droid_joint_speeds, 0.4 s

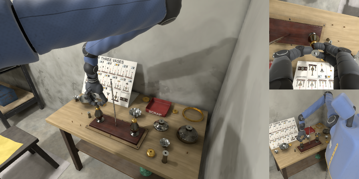R joints 50 100 -80 125 -57 -13 80, 391 -643 890, 8 -1 -100, 86 51 7, 4, tips 0 -15 158, 15 9 160, -15 13 160. Torso joints 806. Base. Camera -375 -378 1493, 67 -50 -54, -61 -79 -2

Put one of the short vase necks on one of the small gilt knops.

[0.00, 0.00, 0.00, 0.00, 0.00, 0.00, 0.00, 0.97, 0.000, -0.012, 0.005, 0.000, 0.003, 0.000, 0.000, 0.017, 0.010, 0.000, 0.000, 0.000, 0.000]
